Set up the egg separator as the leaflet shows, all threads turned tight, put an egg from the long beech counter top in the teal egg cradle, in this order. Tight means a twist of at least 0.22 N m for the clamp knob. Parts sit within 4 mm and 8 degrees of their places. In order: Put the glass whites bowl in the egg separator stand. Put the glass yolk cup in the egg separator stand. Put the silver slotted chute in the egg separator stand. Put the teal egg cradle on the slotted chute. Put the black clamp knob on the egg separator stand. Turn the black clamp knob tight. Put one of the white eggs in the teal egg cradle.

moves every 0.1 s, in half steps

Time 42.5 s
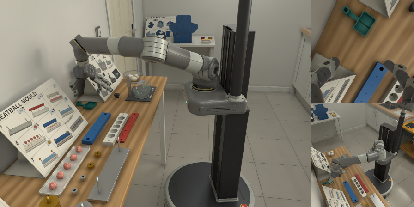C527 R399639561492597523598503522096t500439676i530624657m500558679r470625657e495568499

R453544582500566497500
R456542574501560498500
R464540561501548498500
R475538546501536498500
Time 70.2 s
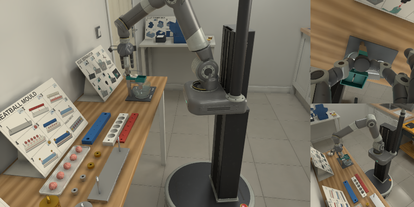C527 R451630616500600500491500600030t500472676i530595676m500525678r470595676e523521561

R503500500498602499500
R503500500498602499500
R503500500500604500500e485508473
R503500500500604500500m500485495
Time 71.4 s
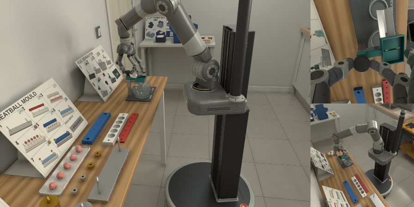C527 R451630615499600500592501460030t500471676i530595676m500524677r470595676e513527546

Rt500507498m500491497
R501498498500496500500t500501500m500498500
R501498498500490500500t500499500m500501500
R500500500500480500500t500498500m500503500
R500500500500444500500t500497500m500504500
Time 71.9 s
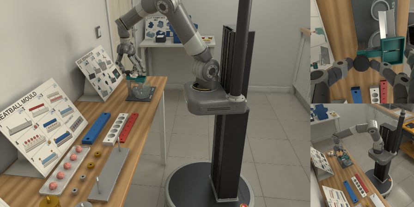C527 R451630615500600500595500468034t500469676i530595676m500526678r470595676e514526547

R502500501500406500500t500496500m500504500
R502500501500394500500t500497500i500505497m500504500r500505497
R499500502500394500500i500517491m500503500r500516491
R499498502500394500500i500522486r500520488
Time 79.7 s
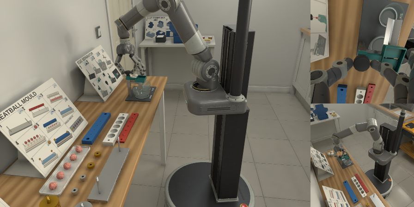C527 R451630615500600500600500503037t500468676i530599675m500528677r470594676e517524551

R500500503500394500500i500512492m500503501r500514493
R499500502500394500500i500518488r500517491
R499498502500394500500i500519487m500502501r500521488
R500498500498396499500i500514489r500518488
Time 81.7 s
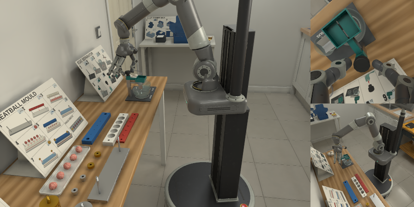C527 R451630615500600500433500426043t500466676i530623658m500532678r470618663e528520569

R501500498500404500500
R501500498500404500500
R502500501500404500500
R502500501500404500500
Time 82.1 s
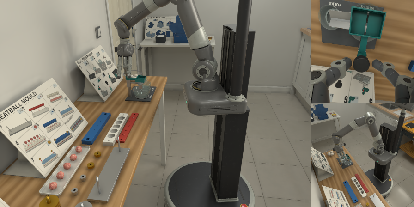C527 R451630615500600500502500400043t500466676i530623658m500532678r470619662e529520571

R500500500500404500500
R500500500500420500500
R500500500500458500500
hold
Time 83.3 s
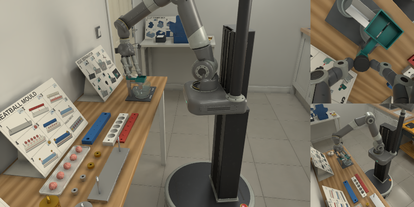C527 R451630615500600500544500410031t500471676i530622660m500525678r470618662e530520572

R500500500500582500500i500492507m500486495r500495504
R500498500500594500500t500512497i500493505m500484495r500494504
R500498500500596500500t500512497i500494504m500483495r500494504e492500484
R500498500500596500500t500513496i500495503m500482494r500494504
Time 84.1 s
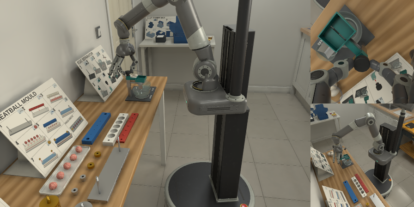C527 R451630615500600500411500455030t500471676i530603673m500524678r470603673e527520568

R501498498500598500500i500494503m500487496
R500500500500598500500t500509497r500497501
R500500500500600500500i500497501r500497501
R501498498500600500500i500497501r500496502
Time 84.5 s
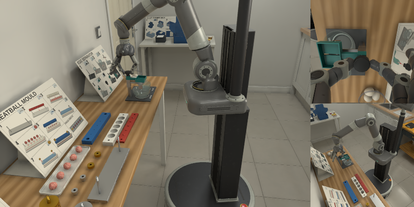C527 R451630616500600500405500530030t500472676i530597675m500525678r470599675e526520566

R501498498500600500500i500497501r500496502
R500500500500600500500
R500500500500600500500
R501498498500600500500
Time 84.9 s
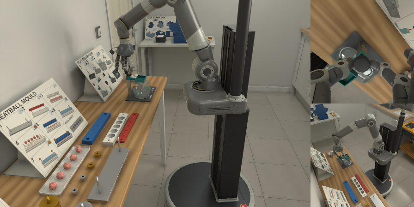C527 R451630616500600500453500589030t500472676i530595676m500525678r470596676e524521563

R501498498500600500500
R500500500500600500500r500499500
R500500500500598500500
R501498498499600502500r500499500
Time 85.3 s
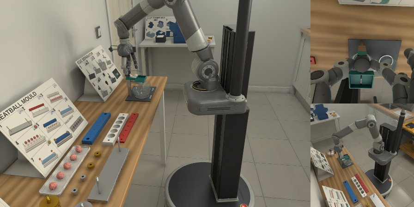C527 R451630616500600500529500596030t500472676i530595676m500525678r470595676e522521560

R501498498499600502500e489506479
R501500498500602500500
R501500498500602500500
R501500498500604500500
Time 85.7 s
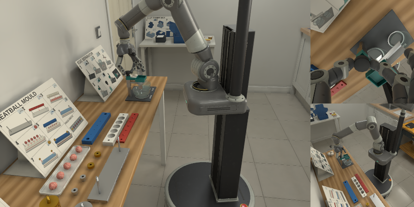C527 R451630615500600500589500546030t500472676i530595676m500524678r470594676e520523555

R500500500500604500500
R500500500500606500500
R501500498500608500500
R500498500500580500500
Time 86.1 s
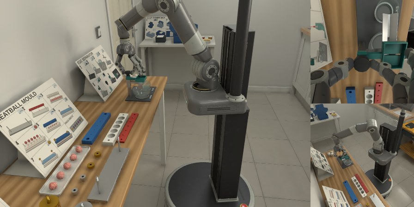C527 R451630615500600500595500468030t500471676i530595676m500524678r470594676e515526549

R500498500500534500500
hold
hold
hold
hold
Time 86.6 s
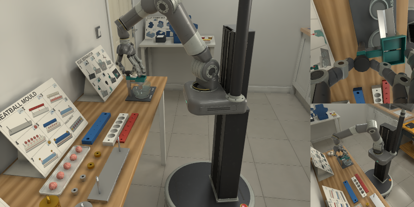C527 R451630615500600500592500461030t500471676i530595676m500524678r470594676e514527547

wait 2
Rt500507498m500490497
R502498501500496500500t500502499m500497499
R502498501500492500500t500499500m500501500
R502498501500482500500t500498500m500502500
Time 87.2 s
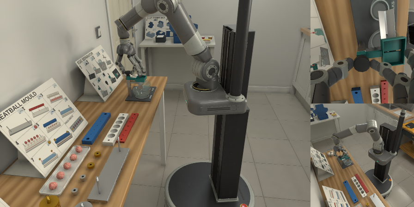C527 R451630615500600500594500466033t500470676i530595676m500526678r470594676e514526548

R500498500500446500500t500497500m500503500
R500500500500408500500t500496500i500502499m500505500r500502499
R500500500500394500500t500495500i500515492m500505500r500515492
R500498500500392500500t500498500i500520489r500517491
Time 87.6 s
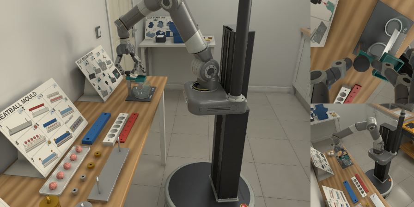C527 R451630616500600500597500524040t500466676i530598674m500530678r470598675e518524553

R500498500499394502500i500520488r500517490
R500500500499396502500i500515489r500515489
R502500501500396500500i500510492r500513490
R500500500500398500500i500507494r500510492
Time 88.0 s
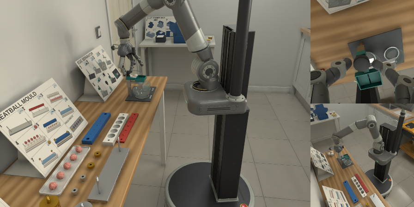C527 R451630616500600500549500587043t500465676i530620661m500532678r470619662e522522559

R498500499500400500500
R499500502500400500500
R499500502500400500500i500501499
R500500500500400500500i500501499
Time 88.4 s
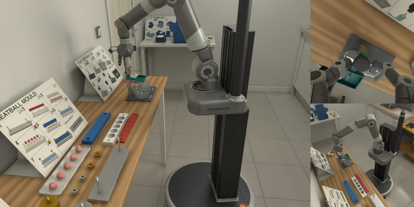C527 R451630616500600500463500593043t500465676i530624657m500532678r470624657e524521563

R498498499500400500500
R498498499500400500500
R500500500500398500500
R500500500498400499500
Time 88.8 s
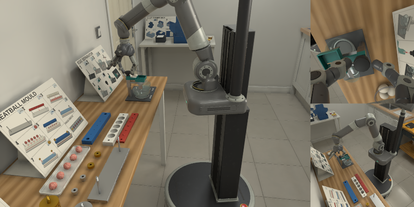C527 R451630616500600500408500540043t500465676i530625657m500532678r470624657e526520565

R501500498500400500500
R500500500500400500500
R500500500500404500500
R500500500500404500500
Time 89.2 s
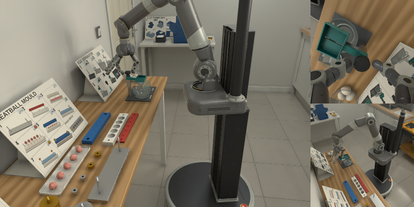C527 R451630615500600500404500474043t500465676i530625657m500532678r470624657e527520568

R501500498500404500500
R501500498500404500500
R500500500500404500500
R500500500500404500500
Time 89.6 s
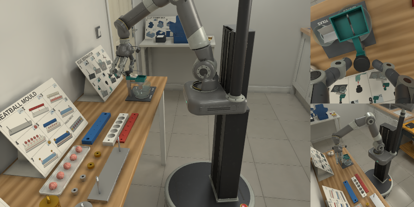C527 R451630615500600500456500410043t500465676i530625657m500532678r470624657e528520570

R500500500500404500500
R501500498500404500500
R500500500500404500500
R502500501500406500500
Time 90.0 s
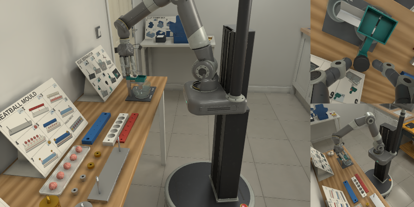C527 R451630615500600500529500404043t500465676i530625657m500532678r470624657e529520571

R502500501500420500500
R500498500500458500500
hold
R498500499500500500500
hold
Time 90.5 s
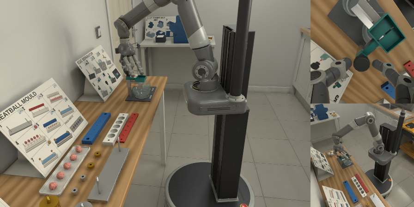C527 R451630615500600500555500416043t500465676i530625657m500532678r470624657e530520572

Rt500507500m500495500
R500500500500502500500t500510500
R500500500500504500500t500505500m500495500
R500500500500504500500t500500499m500495500
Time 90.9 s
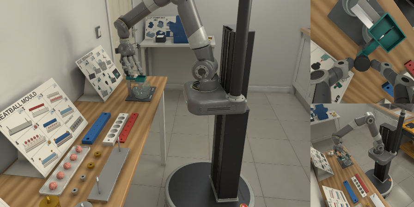C527 R451630615500600500553500415033t500471676i530625657m500527678r470624657e530520572

R501500498500508500500t500499500m500495500
R501500498500516500500t500508498i500498501m500491497r500499501
R500500500500536500500t500518495i500493506m500480492r500494505
R500500500500566500500t500525491i500493506m500469486r500493506
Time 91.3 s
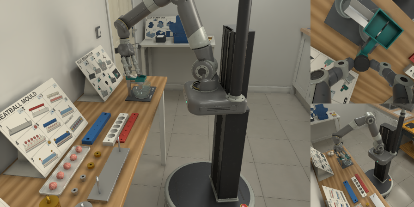C527 R451630615500600500533500406029t500472676i530621660m500524678r470621660e530520572

R500500500500590500500i500492506m500470487r500492506
R501500498500598500500t500522492i500492506r500492506
R501500498500598500500t500520493i500492506m500472489r500492506e492500484
R501498498500598500500i500492505m500473489r500492505
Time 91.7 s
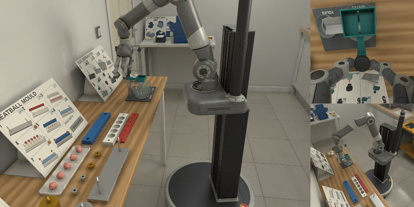C527 R451630615500600500460500408028t500473676i530612667m500524678r470612667e528520570

R501500498500598500500t500519493i500492505m500474489r500492505
R500500500500598500500i500492505m500474490r500492505
R500500500500598500500t500519494i500492505r500492505
R500500500500598500500i500492504r500492504
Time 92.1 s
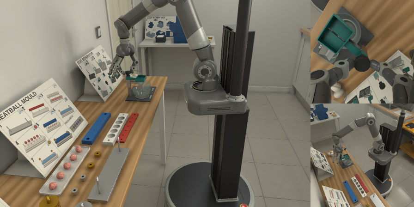C527 R451630615500600500408500462028t500473676i530602673m500524678r470602673e527520568

R500500500500598500500i500494503m500475490r500493503
R500500500500598500500t500518494i500495502r500495502
R500500500500598500500i500496502r500496502
R500500500500596500500
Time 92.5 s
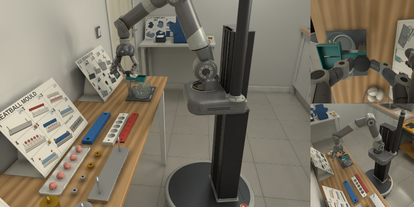C527 R451630616500600500407500536028t500473676i530596676m500525678r470595676e526520566

R500500500500596500500t500517494m500476491
R500500500500598500500
R500500500500600500500
R500500500500598500500
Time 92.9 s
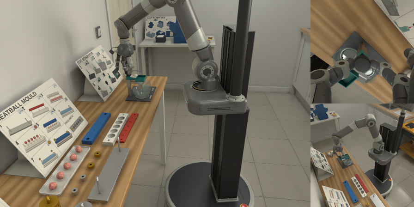C527 R451630616500600500458500591029t500473676i530594677m500525678r470594677e524521563

R500500500500600500500
R502500501500602500500
R502500501500602500500
R502500501500602500500
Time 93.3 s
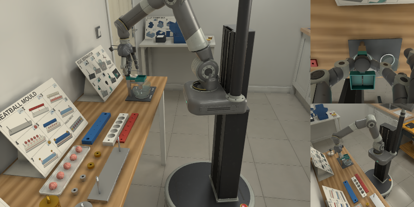C527 R451630616500600500534500594029t500473676i530594677m500525678r470594677e523521561

R502500501500592500500e487506478
R502500501500574500500
R500500500500560500500
R502500501500556500500
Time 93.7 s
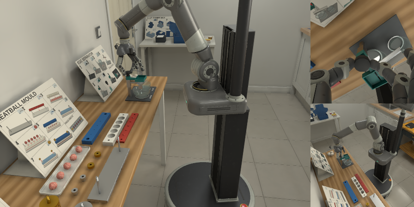C527 R451630616500600500579500562029t500473676i530594677m500524678r470594677e520523557

R502500501500558500500
R502500501500558500500
R502500501500544500500
R502500501500520500500
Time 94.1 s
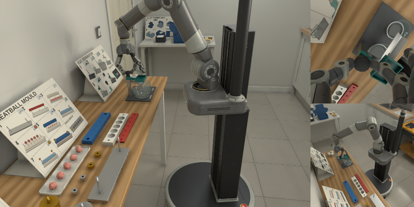C527 R451630615500600500595500531029t500473676i530594677m500525678r470594677e519523554

R502500501500506500500
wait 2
Rt500509497m500488496
Rt500499500m500499500
Rt500499500m500501500
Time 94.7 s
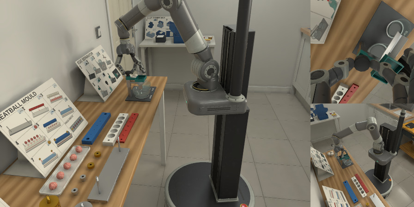C527 R451630615500600500595500530030t500472676i530594677m500525678r470594677e518523554

Rt500498500m500503500
R500500500t500497500m500504500
Rt500493500i500509496m500508500r500509496
Rt500491499i500517491m500508500r500517491
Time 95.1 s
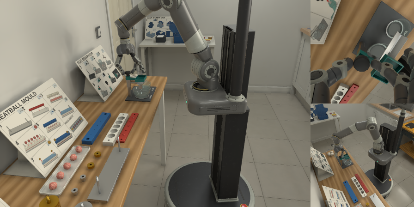C527 R451630616500600500596500529039t500468676i530596676m500530678r470596676e519523554

Rt500494500i500523486r500517490
Ri500519487r500516489
Ri500512491r500515489
Ri500507494r500512491
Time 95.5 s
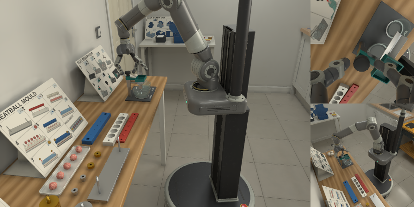C527 R451630615500600500596500529050t500462676i530620661m500535678r470617663e519523554

Rt500501500i500504496r500507494
Ri500503497
Ri500504496r500501499
hold
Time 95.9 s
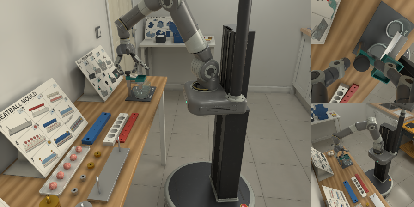C527 R451630615500600500596500529050t500462676i530621660m500535678r470622660e519523554

Rr500503497
Rr500504496
hold
R500502500
hold
R500500500
hold
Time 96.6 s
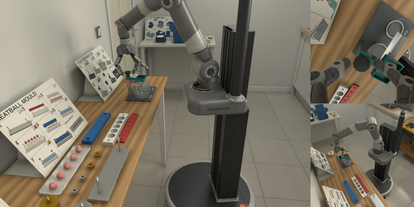C527 R451631615500600500596500529050t500462676i530621660m500535678r470621660e518524554

R500496500
R500480500
R500462500
R500454500
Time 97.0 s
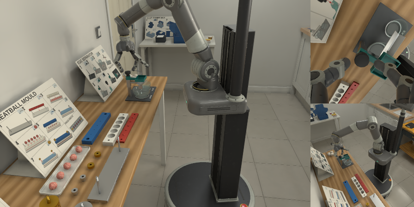C527 R451625615500600500596500529050t500462676i530621660m500535678r470621660e521522554

R500454500
R500460500
R500470500
R500484500
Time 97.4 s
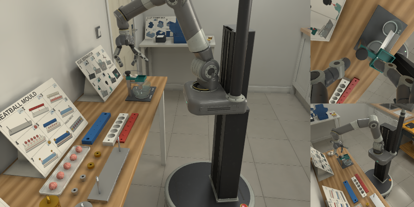C527 R451617615500600500596500529050t500462676i530621660m500535678r470621660e524521554

hold
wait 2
Rt500497501i500503497m500503501r500503497
Rt500486504i500496503m500515504r500496503
Rt500464505i500484511m500529504r500484511
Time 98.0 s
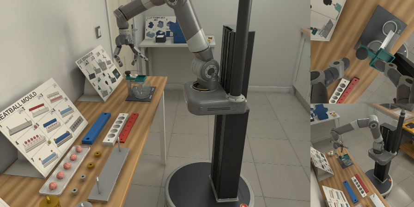C527 R451617615500600500596500529057t500459677i530619662m500540680r470619662e524521554

Rt500451500i500475515m500545500r500475515
Rt500458496i500481510m500541496r500481510
Rt500475494
Rt500489496i500499499
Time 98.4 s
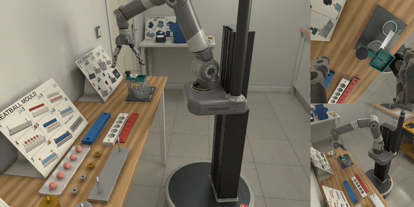C527 R451617615500600500596500529151t500413678i530593678m500587679r470593678e524521555

Rt500494498i500498500r500498500
Rt500496499
Rt500506503i500493503m500497502r500494503
Rt500542512i500479508m500478509r500476509
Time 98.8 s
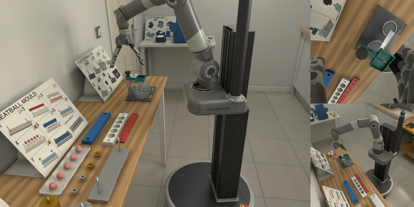C527 R451617615500600500596500529152t500407676i530591678m500590678r470592678e524521555

Rt500583510i500453512m500449513r500449513
Rt500614490i500439510m500435510r500435510
Rt500605473i500444504m500442503r500442503
Ri500465500
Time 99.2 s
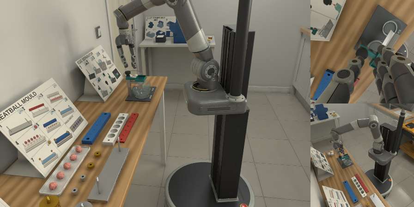C527 R451617615500600500596500529000t500509681i530533691m500530691r470530691e524521555

Rm500482498r500482498
Rt500525483i500490499m500482498r500493499
Rt500521485i500493499m500477498
Rt500495501i500506500r500506501
